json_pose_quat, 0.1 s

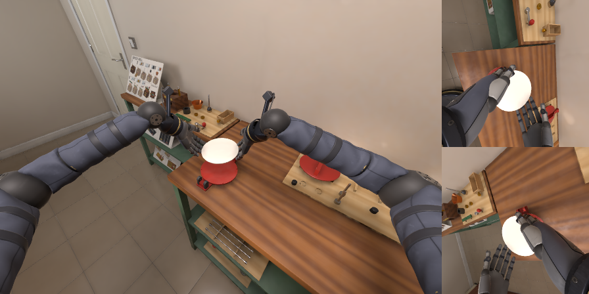R 611 -9 206, 36 89 -29, 38 -43 -82, 31, tips 55 104 74, 27 144 97, 4 156 99, -18 144 96, -40 123 85. L 616 32 205, 11 -95 -29, -49 -30 82, 29, tips 56 -104 74, 27 -143 97, 4 -152 103, -18 -144 98, -40 -123 85. Base. Head 0 40. Camera 135 0 562, 76 0 -65, 0 -100 0
{"right": {"position": [0.611, -0.009, 0.206], "rotation": [0.532, -0.801, -0.063, -0.267], "gripper": 0.031, "thumb": [0.055, 0.104, 0.074], "index": [0.027, 0.144, 0.097], "middle": [0.004, 0.156, 0.099], "ring": [-0.018, 0.144, 0.096], "little": [-0.040, 0.123, 0.085]}, "left": {"position": [0.616, 0.032, 0.205], "rotation": [0.564, 0.784, -0.172, 0.192], "gripper": 0.029, "thumb": [0.056, -0.104, 0.074], "index": [0.027, -0.143, 0.097], "middle": [0.004, -0.152, 0.103], "ring": [-0.018, -0.144, 0.098], "little": [-0.040, -0.123, 0.085]}, "base": [0.000, 0.000, 0.000], "head": [0.000, 0.701]}

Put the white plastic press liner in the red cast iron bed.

{"right": {"position": [0.611, -0.008, 0.206], "rotation": [0.535, -0.799, -0.063, -0.267], "gripper": 0.028, "thumb": [0.055, 0.104, 0.075], "index": [0.027, 0.143, 0.097], "middle": [0.004, 0.151, 0.105], "ring": [-0.017, 0.143, 0.098], "little": [-0.040, 0.123, 0.084]}, "left": {"position": [0.616, 0.031, 0.205], "rotation": [0.568, 0.782, -0.172, 0.192], "gripper": 0.028, "thumb": [0.055, -0.104, 0.075], "middle": [0.004, -0.151, 0.105], "ring": [-0.018, -0.142, 0.101]}, "head": [-0.002, 0.702]}
